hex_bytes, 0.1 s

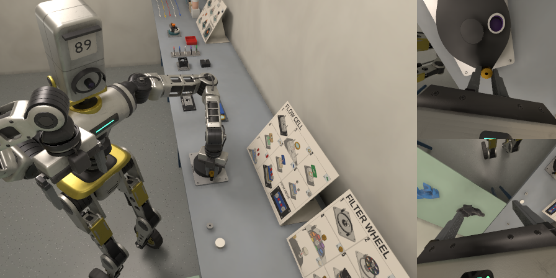R -265 520 402, 0 100 0, 55 0 84, 110. L 43 929 791, 0 100 0, 95 0 -32, 24. Base. Camera 1833, 2 68 73, 100 -3 0

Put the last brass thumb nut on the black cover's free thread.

800800800800800800000800800800801802A6DFEE800800800
